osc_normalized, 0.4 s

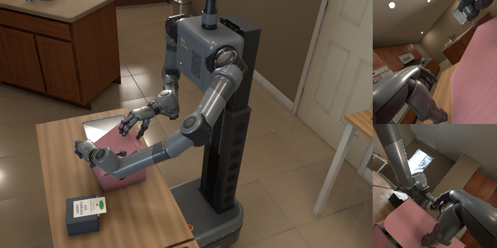R 430 50 179, 62 12 -78, 76 15 63, 76, tips 18 1 123, 28 93 125, 6 93 124, -13 40 67. L 622 29 114, 14 -47 -87, -21 85 -49, 72, tips 16 -2 124, 28 -91 125, 6 -91 125, -13 -40 67. Base. Camera 850 1164 1129, -42 -68 -60, -87 49 5

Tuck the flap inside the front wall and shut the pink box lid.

[0.027, -0.002, 0.074, 0.000, 0.000, 0.000, -0.56, 0.000, 0.000, 0.000, 0.000, 0.000, 0.000, 0.000, 0.000, 0.000, 0.000, 0.000, 0.000, -0.043, 0.001, -0.010, 0.000, 0.000, 0.000, -0.50, 0.000, 0.000, 0.000, 0.000, 0.000, 0.000, 0.000, 0.000, 0.000, 0.000, 0.000, 0.000, 0.000, 0.000, 0.000]
